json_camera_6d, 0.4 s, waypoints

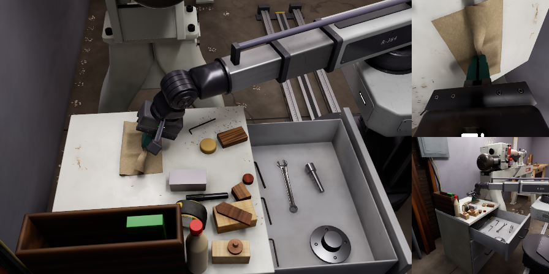R -142 6 936, -47 58 67, -88 -25 -39, 2. Base. Camera 1383, 0 -63 -77
{"arm": {"position": [-0.142, 0.006, 0.936], "rotation": [0.061, 0.771, -0.634, -0.883, -0.254, -0.395], "gripper": 0.002}, "base": [0.000, 0.000, 0.000]}

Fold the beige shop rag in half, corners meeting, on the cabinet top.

{"arm": {"position": [-0.141, 0.006, 0.936], "rotation": [0.061, 0.771, -0.634, -0.883, -0.254, -0.394], "gripper": 0.000}, "base": [0.000, 0.000, 0.000]}
